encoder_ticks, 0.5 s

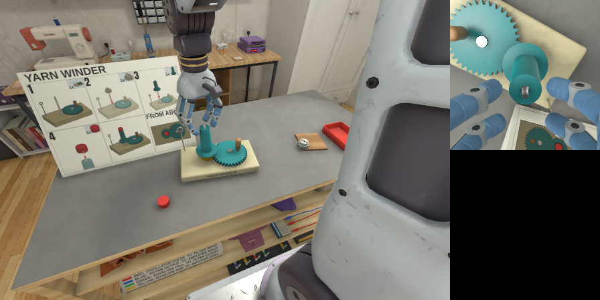R joints -11 7 115 0 58 -99, 733 83 153, 0 0 -100, -34 94 0, 39, tips 18 -27 146, 18 27 146, -18 27 146, -18 -26 146. Torso joints 314. Camera 318 162 451, 68 -24 -69, -34 -94 0
1921,2128,3359,2048,2706,927,39,18,-27,146,18,27,146,-18,27,146,-18,-26,146,314

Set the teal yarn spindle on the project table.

1920,2138,3376,2048,2678,928,26,18,-22,146,18,22,147,-18,17,146,-18,-18,146,314
